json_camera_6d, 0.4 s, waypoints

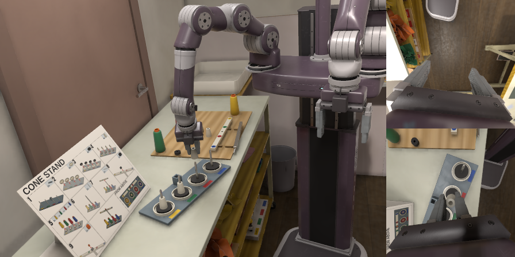R 2 79 1368, 16 69 70, 99 -8 -15, 23. L 373 14 924, 14 90 42, 84 12 -53, 94. Base. Camera 795, -13 -90 -42
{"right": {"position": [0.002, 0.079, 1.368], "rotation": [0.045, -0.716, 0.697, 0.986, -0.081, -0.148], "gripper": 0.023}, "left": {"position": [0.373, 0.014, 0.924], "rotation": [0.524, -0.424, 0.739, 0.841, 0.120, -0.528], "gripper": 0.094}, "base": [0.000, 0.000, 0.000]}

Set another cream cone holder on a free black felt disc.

{"right": {"position": [0.005, 0.110, 1.383], "rotation": [0.045, -0.716, 0.697, 0.986, -0.082, -0.148], "gripper": 0.019}, "left": {"position": [0.373, 0.013, 0.924], "rotation": [0.524, -0.423, 0.739, 0.841, 0.120, -0.527], "gripper": 0.094}, "base": [0.000, 0.000, 0.000]}
